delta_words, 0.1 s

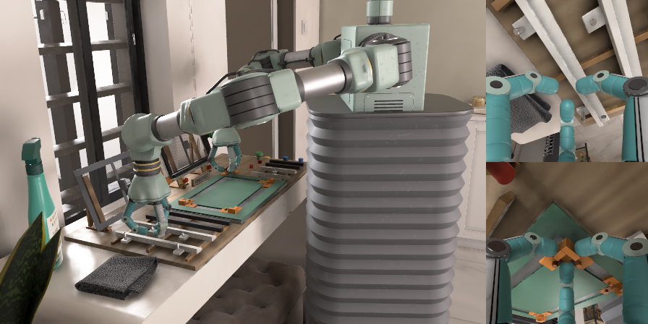R -61 461 1455, 5 99 -13, 98 -8 -19, 22, tips 0 -20 132, 17 9 132, -16 9 132. L -222 454 971, 0 100 0, 43 0 90, 23, tips 0 20 133, 17 -10 132, -17 -10 132. Base. Camera 504, -1 28 96, 100 3 0

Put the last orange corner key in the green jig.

R left 8 down 4 near 11 tipaway 0 close 15t500505497i493497495m507496495 L right 0 open 1i500500500m500500500 B500500500
